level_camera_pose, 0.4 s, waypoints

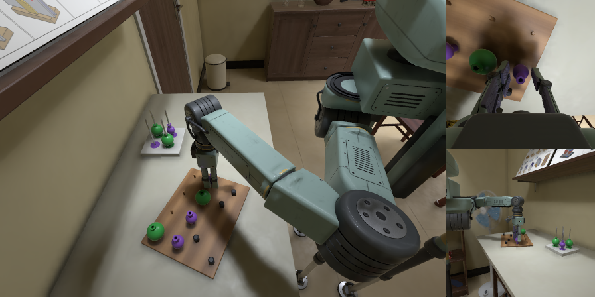R -56 530 386, 0 100 0, 11 0 99, 42. Base. Camera 583, -3 72 69, 100 4 0
R486633347500600500511500599042 B500500500

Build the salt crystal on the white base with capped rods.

R486634347500600500512500599027
